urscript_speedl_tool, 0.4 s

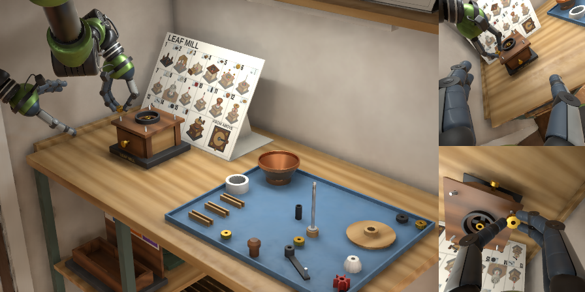R -300 732 1784, -5 100 1, -95 -5 30, 14, tips 0 -16 145, 12 15 146, -12 16 145. L -416 669 1622, 69 46 57, 29 54 -79, 126, tips 0 75 145, 12 -74 147, -12 -74 147. Base. Camera 880, -1 44 90, 100 3 0

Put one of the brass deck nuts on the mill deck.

speedl(in_tool([0.007, -0.001, 0.028, 0.03, -0.04, 0.00]), a=5) # right
rq_move(254) # right
set_thumb([0.000, 0.000, 0.000]) # right
set_index([0.000, 0.000, 0.000]) # right
set_middle([0.000, 0.000, 0.000]) # right
speedl(in_tool([0.000, 0.000, 0.000, 0.00, 0.00, 0.00]), a=5) # left
rq_move(0) # left
set_thumb([0.000, 0.000, 0.000]) # left
set_index([0.000, 0.000, 0.000]) # left
set_middle([0.000, 0.000, 0.000]) # left
set_base([0.000, 0.000, 0.000])
